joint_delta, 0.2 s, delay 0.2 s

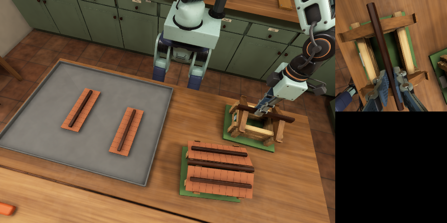R joints -36 34 9 93 -9 52 -40, 440 358 154, 6 0 -100, 100 -2 6, 13. Torso joints 414. Base. Camera 840 53 671, -49 -5 -87, -23 97 8

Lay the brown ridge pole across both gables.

R512520506479512517484487 B500500500
